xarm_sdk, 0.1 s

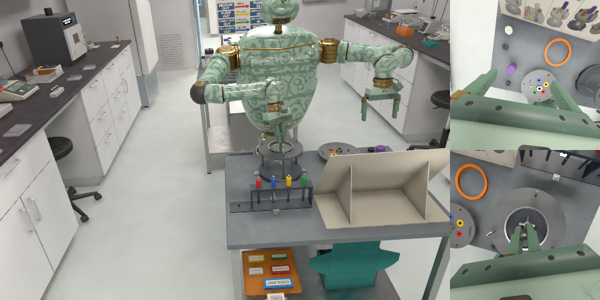R 459 -52 162, 26 13 -96, 45 -89 1, 11. L 476 332 240, 12 1 -99, 0 -100 -1, 110. Base. Camera 1685 -284 821, -87 0 -49, 4 100 -7
right.set_servo_cartesian([458.8, -51.6, 162.3, 179.6, -17.0, 26.8])
right.set_gripper_position(85)
left.set_servo_cartesian([475.9, 331.7, 239.7, -179.4, -6.7, 0.2])
left.set_gripper_position(850)
base.move(0.0, 0.0, 0.0)

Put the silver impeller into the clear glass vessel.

right.set_servo_cartesian([458.2, -52.6, 154.8, 179.7, -17.1, 26.7])
right.set_gripper_position(1)
left.set_servo_cartesian([475.7, 331.6, 239.8, -179.4, -6.7, 0.2])
base.move(0.2, 0.2, 0.0)
